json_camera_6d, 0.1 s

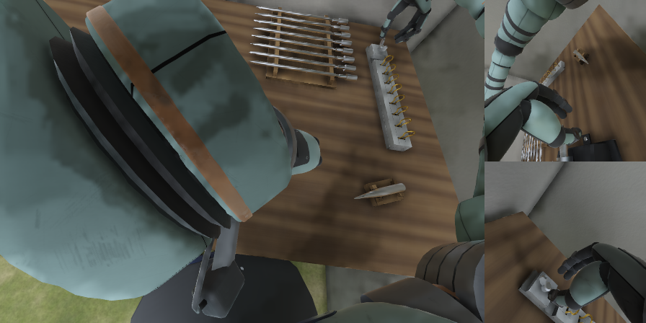R 381 -322 497, -9 40 91, 99 14 3, 26, tips 12 20 104, 18 58 105, 4 59 105. L 40 7 260, -15 15 98, -94 27 -19, 26, tips 12 -21 104, 18 -59 105, 3 -59 105. Base. Camera 359, 9 -39 -91
{"right": {"position": [0.381, -0.322, 0.497], "rotation": [0.114, -0.907, 0.406, 0.990, 0.138, 0.032], "gripper": 0.026, "thumb": [0.012, 0.020, 0.104], "index": [0.018, 0.058, 0.105], "middle": [0.004, 0.059, 0.105]}, "left": {"position": [0.040, 0.007, 0.260], "rotation": [0.295, 0.950, -0.102, -0.943, 0.272, -0.191], "gripper": 0.026, "thumb": [0.012, -0.021, 0.104], "index": [0.018, -0.059, 0.105], "middle": [0.003, -0.059, 0.105]}, "base": [0.000, 0.000, 0.000]}

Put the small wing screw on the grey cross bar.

{"right": {"position": [0.381, -0.322, 0.498], "rotation": [0.113, -0.907, 0.406, 0.990, 0.138, 0.033], "gripper": 0.026, "thumb": [0.012, 0.020, 0.104], "index": [0.018, 0.058, 0.105], "middle": [0.004, 0.058, 0.105]}, "left": {"position": [0.040, 0.006, 0.260], "rotation": [0.295, 0.950, -0.103, -0.943, 0.272, -0.191], "gripper": 0.026, "thumb": [0.012, -0.021, 0.104], "index": [0.018, -0.059, 0.105], "middle": [0.003, -0.059, 0.105]}, "base": [0.000, 0.000, 0.000]}
